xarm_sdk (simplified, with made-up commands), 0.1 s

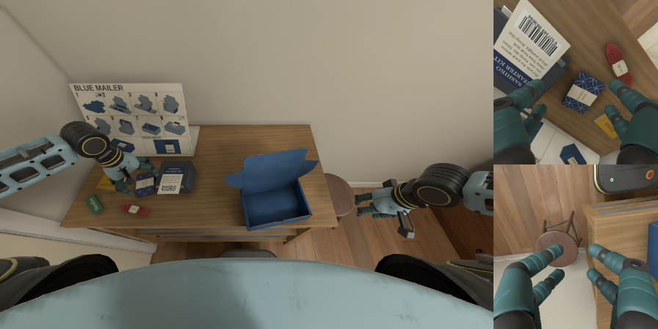R 276 -381 911, 9 0 -100, 11 99 0, 30, tips 18 -23 131, 19 23 131, -19 23 131, -19 -23 131. L 380 368 916, 5 0 -100, -70 71 -3, 80, tips 19 48 131, 19 -47 131, -19 -47 131, -19 47 131. Base. Head 0 58. Camera 121 0 1426, 53 0 -85, 0 -100 0
right.set_servo_cartesian([276.3, -381.3, 911.4, 179.7, 4.9, 173.8])
right.set_gripper_position(226)
right.move_thumb(18.3, -22.6, 130.9)
right.move_index(18.6, 23.3, 131.4)
right.move_middle(-18.6, 22.7, 131.0)
right.move_ring(-18.6, -23.2, 130.9)
left.set_servo_cartesian([379.9, 367.8, 915.5, -178.0, 1.8, -135.4])
left.set_gripper_position(606)
left.move_thumb(18.9, 48.4, 131.1)
left.move_index(18.6, -47.4, 131.3)
left.move_middle(-18.6, -47.5, 131.0)
left.move_ring(-18.6, 47.4, 130.8)
base.move(0.0, 0.0, 0.0)
head.move(0.0, 58.0)

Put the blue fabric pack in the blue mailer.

right.set_servo_cartesian([276.4, -381.3, 911.4, 179.7, 5.0, 173.8])
right.set_gripper_position(230)
right.move_thumb(18.3, -22.1, 131.1)
right.move_index(18.6, 23.5, 131.2)
right.move_middle(-18.6, 21.9, 130.6)
right.move_ring(-18.6, -23.2, 130.8)
left.set_servo_cartesian([385.7, 378.9, 913.6, -178.2, 1.0, -124.4])
left.set_gripper_position(707)
left.move_thumb(18.9, 54.7, 131.1)
left.move_index(18.6, -54.8, 131.2)
left.move_middle(-18.6, -54.9, 131.0)
left.move_ring(-18.6, 54.8, 130.8)
base.move(0.1, 0.1, 0.0)
